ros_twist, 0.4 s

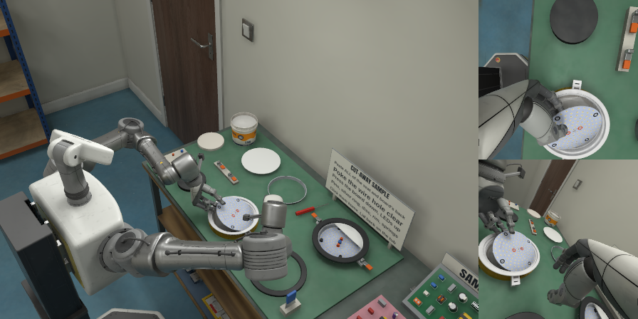R 592 -242 160, 13 12 -98, 72 67 18, 43, tips 14 21 134, 26 80 136, 7 80 135, -11 43 71. L 541 -24 86, 51 -67 -53, 31 -44 85, 18, tips 15 -31 133, 27 -66 134, 7 -66 135, -11 -46 64. Base. Camera -202 -1000 1402, 49 57 -66, 76 -65 0

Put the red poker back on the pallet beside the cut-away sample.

right_twist: {linear: {x: 0.000, y: 0.000, z: 0.000}, angular: {x: 0.00, y: 0.00, z: 0.00}}
right_gripper: {position: 0.043}
right_thumb: {thumb_x: 0.000, thumb_y: 0.000, thumb_z: 0.000}
right_index: {index_x: 0.000, index_y: 0.000, index_z: 0.000}
right_middle: {middle_x: 0.000, middle_y: 0.000, middle_z: 0.000}
right_ring: {ring_x: 0.000, ring_y: 0.000, ring_z: 0.000}
left_twist: {linear: {x: 0.002, y: -0.003, z: 0.005}, angular: {x: 0.08, y: 0.05, z: 0.00}}
left_gripper: {position: 0.020}
left_thumb: {thumb_x: 0.001, thumb_y: -0.007, thumb_z: 0.002}
left_index: {index_x: -0.003, index_y: 0.002, index_z: 0.001}
left_middle: {middle_x: 0.000, middle_y: 0.000, middle_z: 0.000}
left_ring: {ring_x: 0.000, ring_y: 0.006, ring_z: 0.011}
cmd_vel: {linear: {x: 0.000, y: 0.000}, angular: {z: 0.000}}
